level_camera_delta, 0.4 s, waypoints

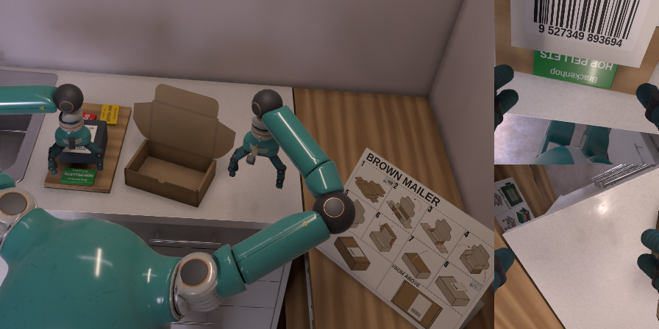R 135 1174 1181, 0 100 -1, -94 0 33, 107, tips 0 -63 146, 12 61 146, -12 61 147. L -343 1261 1259, 0 100 0, 99 0 13, 103, tips 0 60 145, 12 -60 147, -12 -59 147. Base. Camera 2246, 6 69 72, 100 -9 0

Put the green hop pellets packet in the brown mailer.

R499500500500500500501t500500500i500500500m500500500 L502532498500484500499t500500500i500501500m500500500
